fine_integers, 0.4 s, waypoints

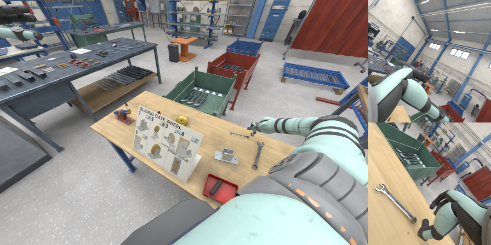R 316 -701 60, 0 0 -100, 70 -71 0, 17, tips 14 19 90, 14 60 92, 5 37 62. L 440 69 679, 20 -98 -5, -96 -19 -23, 81, tips 13 10 103, 18 -89 104, 3 -89 105. Base. Head -29 46. Camera 64 -41 713, 61 -33 -72, -48 -88 0
31579,-70054,5992,29052,11922,66,1670,1372,1899,9037,1401,5993,9158,477,3665,6242,44029,6853,67852,12972,-13303,14915,8060,1268,1027,10333,1784,-8897,10429,340,-8945,10527,0,0,0,-4985,7995

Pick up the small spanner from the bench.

31554,-70037,4981,29086,11892,94,1663,1382,1936,9036,1403,6002,9153,499,3665,6273,44047,6854,67845,12973,-13305,14913,8060,1267,1024,10334,1784,-8896,10429,340,-8945,10527,-5,-5,1,-4995,7970
